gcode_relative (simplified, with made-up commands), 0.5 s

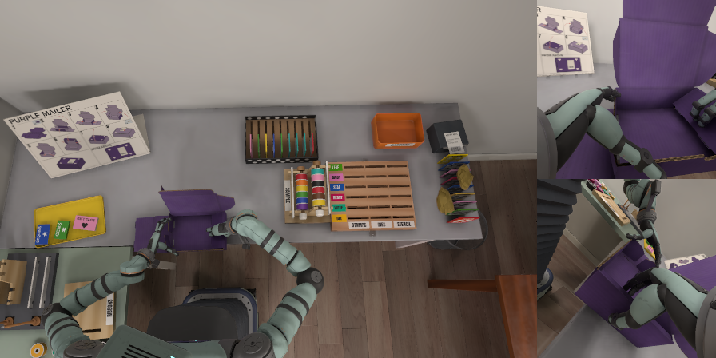R 447 -88 841, 0 9 -100, 0 100 9, 45, tips 13 13 104, 18 70 105, 3 70 104. L 437 85 858, 19 -72 -67, -97 -26 0, 81, tips 21 30 90, 20 -106 93, 3 -111 92. Base. Camera 276 -281 2206, 27 0 -96, -2 -100 -1

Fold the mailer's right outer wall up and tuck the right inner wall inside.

T1 G91 G1 X0.6 Y-3.0 Z-8.5 A-3.9 B-0.2 C0.1 S28.1
T1 M100 (thumb) 0.0 5.3 -0.9
T1 M100 (index) 0.0 -3.3 -1.0
T1 M100 (middle) 0.0 -3.9 -1.3
